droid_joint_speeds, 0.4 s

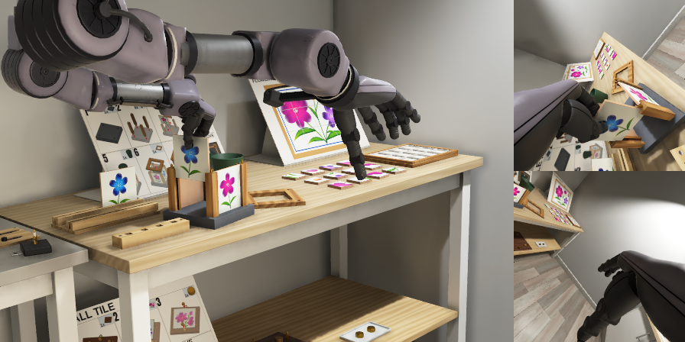R joints -46 17 132 14 -27 -17, 299 -290 273, 39 -7 -92, 86 39 33, 96, tips 15 -12 123, 26 105 124, 5 106 125, -16 106 122, -40 102 103. L joints -12 2 93 -41 -49 25, 408 385 186, -2 47 -88, -97 -24 -10, 0, tips 15 -39 124, 21 -53 125, 5 -53 125, -12 -43 56, -28 -41 51. Torso joints 788. Base. Camera -529 -1107 494, 59 78 -21, 80 -60 -3

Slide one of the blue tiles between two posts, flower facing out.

[0.00, 0.00, 0.00, 0.00, 0.00, 0.00, 0.00, 0.000, 0.000, 0.000, 0.000, 0.000, 0.000, 0.000, 0.000, 0.000, 0.000, 0.000, 0.000, 0.000, 0.000, 0.000, 0.06, 0.02, -0.48, -0.27, 0.30, 0.41, 1.00, 0.000, 0.000, 0.000, 0.000, 0.000, 0.000, 0.000, 0.000, 0.000, 0.000, 0.000, 0.000, 0.000, 0.000, 0.000, 0.000, 0.000, 0.000, 0.000]
